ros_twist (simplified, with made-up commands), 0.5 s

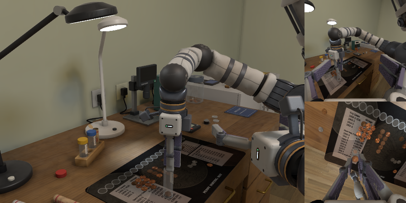R 446 -119 107, 0 0 -100, -46 -89 0, 17. L 355 75 278, -12 -99 -7, -99 12 2, 120. Camera 641 505 474, -21 -93 -29, -97 22 0

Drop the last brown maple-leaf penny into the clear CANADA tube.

right_twist: {linear: {x: 0.000, y: 0.000, z: 0.000}, angular: {x: 0.00, y: 0.00, z: 0.00}}
right_gripper: {position: 0.032}
left_twist: {linear: {x: 0.000, y: 0.000, z: 0.000}, angular: {x: 0.00, y: 0.00, z: 0.00}}
left_gripper: {position: 0.120}
